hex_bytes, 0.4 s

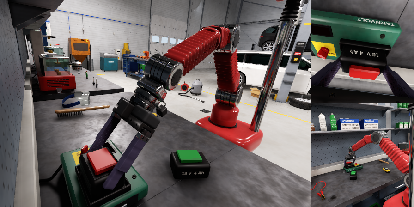R -108 264 302, -49 78 -38, 60 -1 -80, 110. Camera 358, 2 32 95, 100 -7 0

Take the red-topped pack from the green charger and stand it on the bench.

8016A457979580277A480
